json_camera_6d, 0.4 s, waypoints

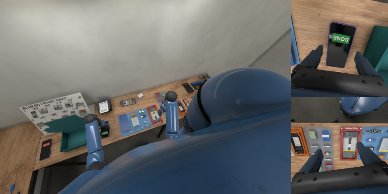R 161 119 798, 0 55 84, -87 42 -27, 94. L -369 274 845, 0 55 83, -96 25 -16, 87. Base. Camera 898, 0 -55 -83
{"right": {"position": [0.161, 0.119, 0.798], "rotation": [0.500, 0.725, -0.474, -0.866, 0.418, -0.274], "gripper": 0.094}, "left": {"position": [-0.369, 0.274, 0.845], "rotation": [0.295, 0.796, -0.528, -0.955, 0.246, -0.163], "gripper": 0.087}, "base": [0.000, 0.000, 0.000]}

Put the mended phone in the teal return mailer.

{"right": {"position": [0.162, 0.119, 0.798], "rotation": [0.500, 0.725, -0.474, -0.866, 0.418, -0.274], "gripper": 0.094}, "left": {"position": [-0.368, 0.290, 0.874], "rotation": [0.296, 0.796, -0.528, -0.955, 0.246, -0.164], "gripper": 0.087}, "base": [0.000, 0.000, 0.000]}
